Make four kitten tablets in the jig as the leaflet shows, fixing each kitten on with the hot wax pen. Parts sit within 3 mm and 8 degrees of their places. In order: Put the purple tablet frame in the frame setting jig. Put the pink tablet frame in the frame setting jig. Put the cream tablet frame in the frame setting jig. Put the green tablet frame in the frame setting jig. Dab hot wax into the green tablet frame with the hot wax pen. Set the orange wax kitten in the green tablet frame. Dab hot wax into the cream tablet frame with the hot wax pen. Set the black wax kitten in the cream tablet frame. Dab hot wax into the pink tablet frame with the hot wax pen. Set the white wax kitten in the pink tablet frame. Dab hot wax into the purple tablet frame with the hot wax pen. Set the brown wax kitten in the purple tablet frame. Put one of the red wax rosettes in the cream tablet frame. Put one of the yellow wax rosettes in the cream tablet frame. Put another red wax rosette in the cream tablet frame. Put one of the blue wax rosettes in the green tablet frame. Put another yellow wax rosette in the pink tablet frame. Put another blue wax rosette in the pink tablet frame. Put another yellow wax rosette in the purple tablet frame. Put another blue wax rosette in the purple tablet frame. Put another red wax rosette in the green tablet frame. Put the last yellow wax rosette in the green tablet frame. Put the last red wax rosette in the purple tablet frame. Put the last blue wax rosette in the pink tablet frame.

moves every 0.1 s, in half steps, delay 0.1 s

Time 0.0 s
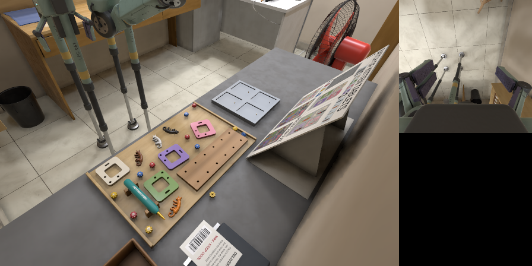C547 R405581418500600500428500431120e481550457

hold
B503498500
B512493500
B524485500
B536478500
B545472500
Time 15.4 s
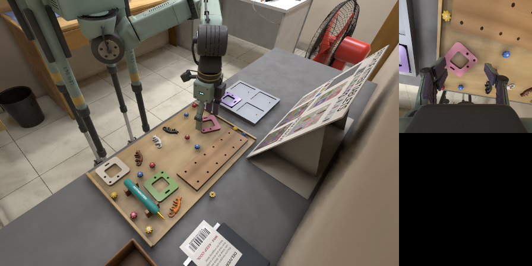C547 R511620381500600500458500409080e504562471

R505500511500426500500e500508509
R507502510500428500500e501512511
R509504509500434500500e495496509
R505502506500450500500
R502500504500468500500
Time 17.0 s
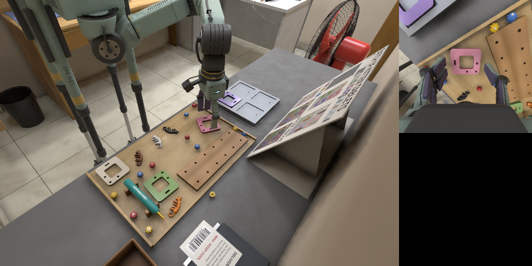C547 R513621384500600500532500405080e502561474

R497506499
R495508498
R495512498
R497514499
R499516498
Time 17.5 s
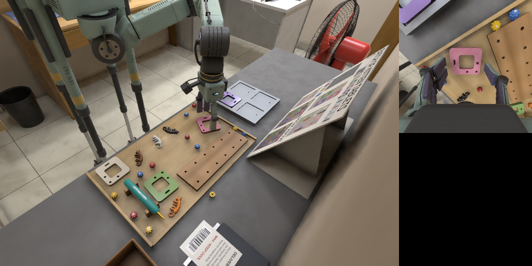C547 R512622384500600500532500405080e502561474

R500518500
R498514501
R498508501
hold
hold
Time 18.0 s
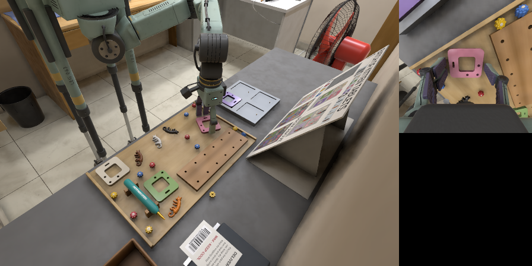C547 R512626384500600500532500405080e503563474

R502500499500500500486
hold
R500500500
hold
hold
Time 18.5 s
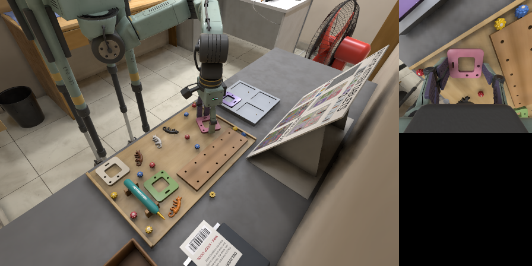C547 R512626384500600500532500405071e503563474

hold
hold
R500500500500500500492
hold
hold
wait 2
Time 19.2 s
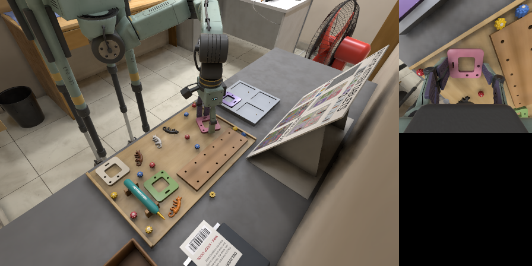C547 R512626384500600500532500405071e503563474

R500496500
R500492500
R500484500
R501480502500502500500e495486498
R506478504500510500500
R513480505500522500500
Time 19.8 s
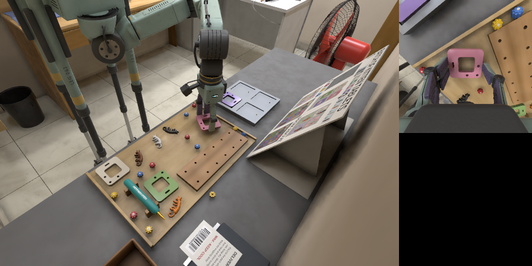C547 R512623384500600500531500405071e502562474

R522484509500542500500
R531488514500560500500
R537492518500568500500e502518510
R540494519500572500500
R540494519502576499500
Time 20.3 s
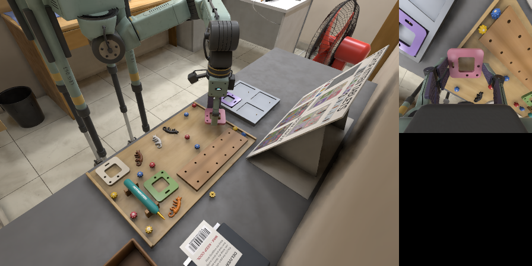C547 R519619387500600500490500400071e503565476

R539494517502574499500
R539496517500574500500e504518503
R539498517500576500500e503518505
R540500519499576498500e503518505
R539500517499574498500e504520503
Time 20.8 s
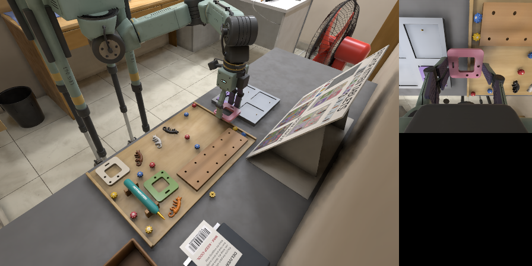C547 R529618392499600500428499430071e504571477

R540502519502574499500e503516501
R539504517502574499500e504516498
R539504517500576500500e503516501
R537506518500576500500e499500503
R540506519499574498500e495484504
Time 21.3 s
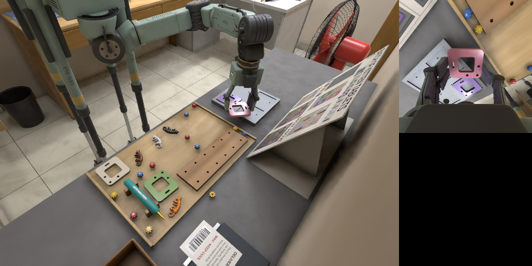C547 R540618396499600500400499492071e505576477

R540506519499574498500e498492501
R537508518499572498500e502508499
R534510515499566498500e505512496
R526506512500550500500
R517504507500534500500
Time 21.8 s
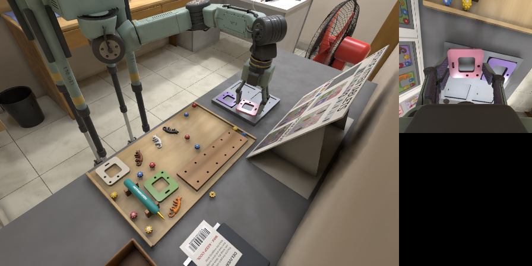C547 R550621401500600500417500555071e505576478

R508502503501516497500
hold
hold
hold
hold
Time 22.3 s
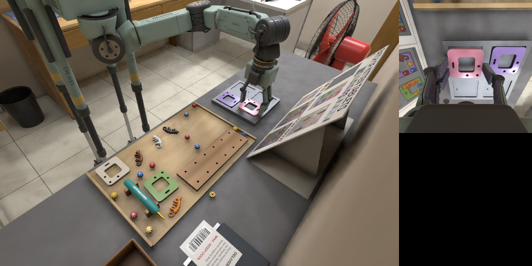C547 R552621402500600500426500567071e505577477

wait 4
R500502500
R500504500
R500506500
R500508500
R500510500
R500512500
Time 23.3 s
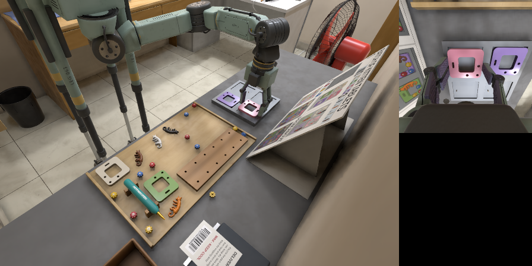C547 R552623402500600500426500567071e505578477

R500512500
R500510500
R499508498
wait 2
R500506500
R500502500
R500496500
R499490498
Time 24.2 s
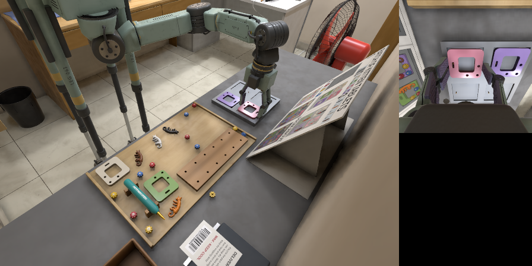C547 R552624402500600500426500567071e505579477

R500484500
R500484500
hold
R500496500
hold
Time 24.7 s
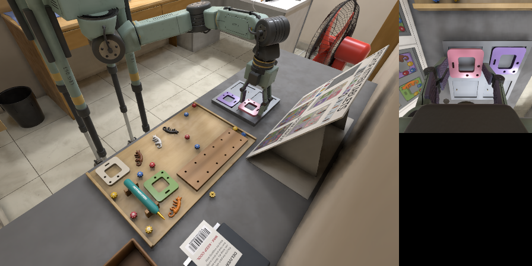C547 R552621402500600500426500567071e505578477

hold
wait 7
R500502500
R500504500
R500508500e500498500
R500510500e500498500
